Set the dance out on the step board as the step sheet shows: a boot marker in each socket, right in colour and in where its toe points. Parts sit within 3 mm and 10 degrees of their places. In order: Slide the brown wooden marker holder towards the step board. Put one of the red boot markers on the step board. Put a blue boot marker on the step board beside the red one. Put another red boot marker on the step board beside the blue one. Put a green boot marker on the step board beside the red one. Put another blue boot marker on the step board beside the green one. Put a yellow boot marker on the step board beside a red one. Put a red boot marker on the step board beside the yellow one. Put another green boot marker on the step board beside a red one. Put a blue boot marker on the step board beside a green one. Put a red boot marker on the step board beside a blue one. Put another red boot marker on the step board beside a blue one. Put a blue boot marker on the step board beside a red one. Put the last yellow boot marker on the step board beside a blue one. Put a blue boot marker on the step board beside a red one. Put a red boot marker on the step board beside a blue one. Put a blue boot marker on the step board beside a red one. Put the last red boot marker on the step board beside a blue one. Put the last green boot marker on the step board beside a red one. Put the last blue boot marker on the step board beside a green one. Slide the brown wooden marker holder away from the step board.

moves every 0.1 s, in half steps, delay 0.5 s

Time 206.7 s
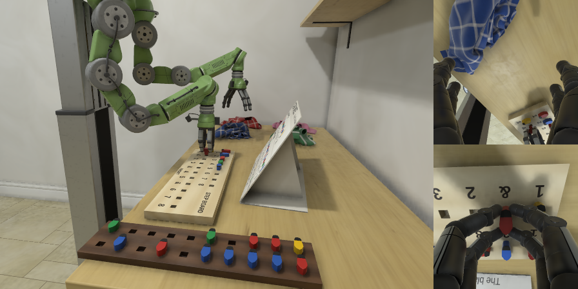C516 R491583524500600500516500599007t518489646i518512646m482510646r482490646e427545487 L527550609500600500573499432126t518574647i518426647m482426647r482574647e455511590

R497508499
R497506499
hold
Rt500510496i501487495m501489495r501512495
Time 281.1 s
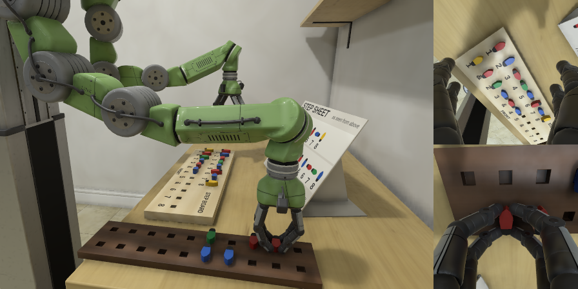C516 R532589374500600500401500517006t519490648i518512648m482512648r482489648e456524390 L513550529500600500573499432126t518574647i518426647m482426647r482574647e442511510

R496448501501502502500
R491454511501508502500
R484464524500518500500
R472474544500530500500
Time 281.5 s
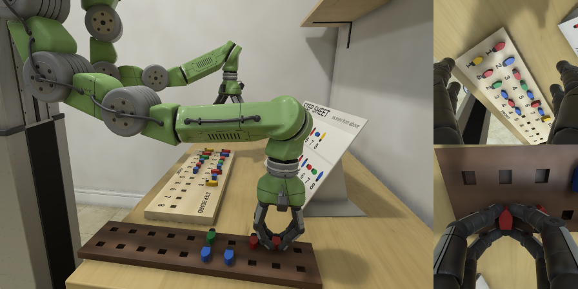C516 R532586374500600500401500517004t519490647i518511646m482510646r482489646e456523390 L513550529500600500573500432126t518574647i518426647m482426647r482574647e442511510

R460482565500540500500
R447492586501546502500
R440498596501546502500
R438500601501546502500
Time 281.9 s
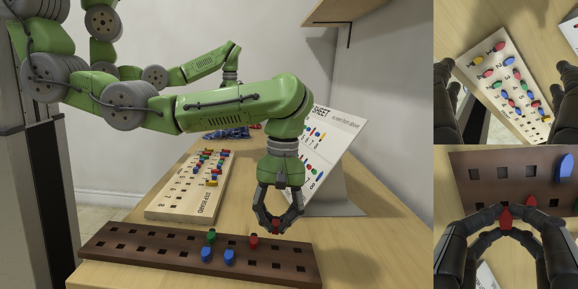C516 R530577377500600500403500524004t519490647i518511646m482510646r482489646e454521391 L513550529500600500573500432126t518574647i518426647m482426647r482574647e442511510

R438500601501546502500
R438502601501546502500e453510530 Le503502501
R438502601503546501500
R438500601503548501500
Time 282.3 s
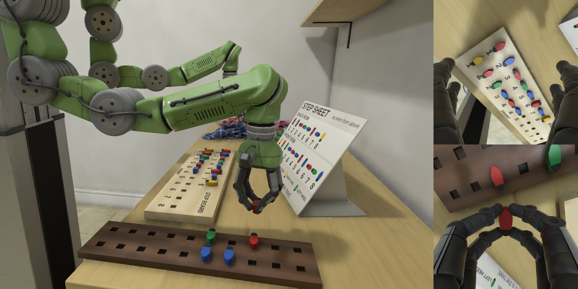C516 R520574394501600500416501554004t519490647i518511646m482510646r482489646e444527399 L513550529500600500573500432126t518574647i518426647m482426647r482574647e442511510

R438502601501548502500
R438500601501546502500
R438500601503546501500
R438502602503546501500
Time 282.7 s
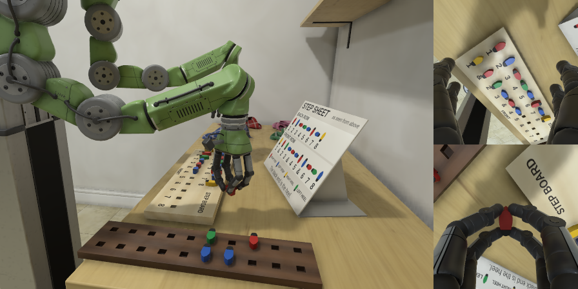C516 R507574417501600499439501579004t519490647i518511646m482510646r482489646e432530406 L513550529500600500573500432126t518574647i518426647m482426647r482574647e442511510

R439504599503546501500
R444514589503546501500
R452526574503544501500
R466534553501536502500
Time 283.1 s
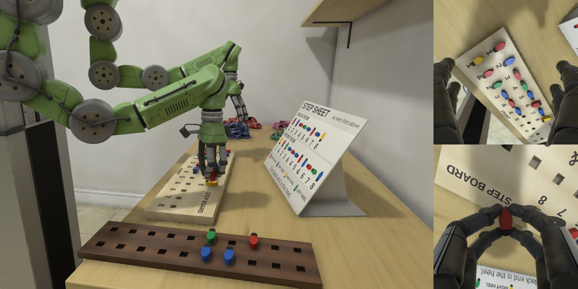C516 R494574439501600499471501596004t519490647i518511646m482510646r482489646e425534410 L513550529500600500573500432126t518574647i518426647m482426647r482574647e442511510

R479534532502524499500
R490522514502512499500
hold
R497500499
